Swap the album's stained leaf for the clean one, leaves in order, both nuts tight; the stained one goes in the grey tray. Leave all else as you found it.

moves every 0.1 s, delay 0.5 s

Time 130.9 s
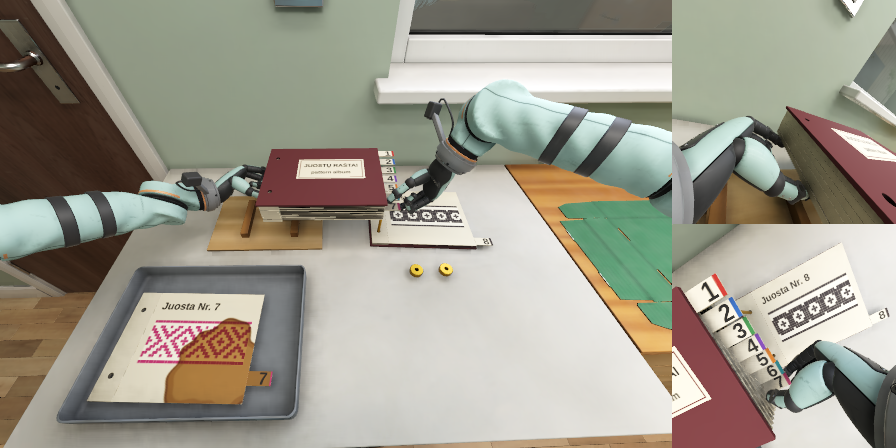C550 R530589332413545479544589511006t513526605i513552605m505537563e603544278 L469595351596529501501499400039t511496605i512426606m505463556e391553270 E498531

R539498499 L540499501i501498500m500500502
R536499499500501500500 L538498500500500502500t502499500i501502500
R532500499 L532499499500500503500t502496500i501504500m500500499
R527501498 L527500498501500503500m500500498
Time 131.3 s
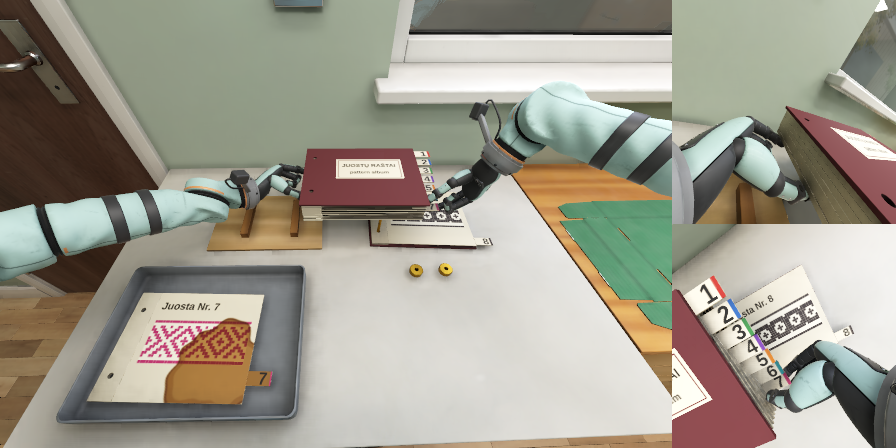C550 R548590332413545481543590510007t513526605i513553606m505537563e611544271 L487596352595531499500499400040t511496605i512424606m505463556e399560276 E498531

R523502498 L524500498501500503500t501498500i501502500
R516501498 L517500498500500503500t502501500i501499500m500500498
R506499498 Lt502502500i501498500m500500499
R500498498i501495498 Lt502503500i501498500m500500501
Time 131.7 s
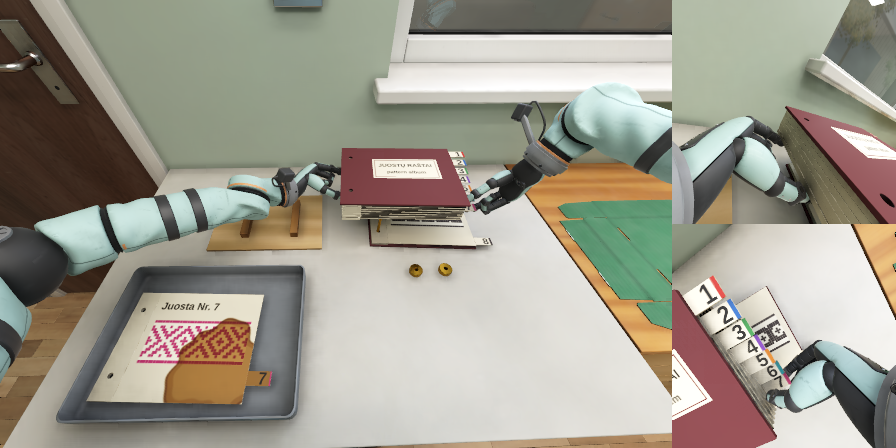C550 R566590333412545483544589508007t513526605i513553606m505537563e616543266 L505596353594533498498499400042t511498605i511423606m505463558e411565281 E498531

Li501498500m500500502
Lt501503500i501498500
Ri500497499 Lm500500502
Li501498500m500500502
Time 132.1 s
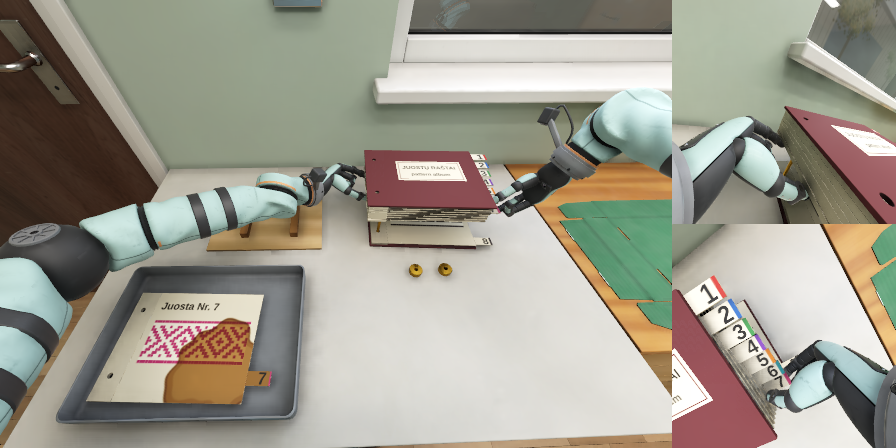C550 R576592333412545483544589508007t513526605i513553606m505537563e618544263 L516597353593538498498499400039t511496605i512425606m505463556e419567284 E498531

L498497497t502502500
Li501498500
Lt502501500i501499500m500500501
Ri500497500 Lt501497500i501503500
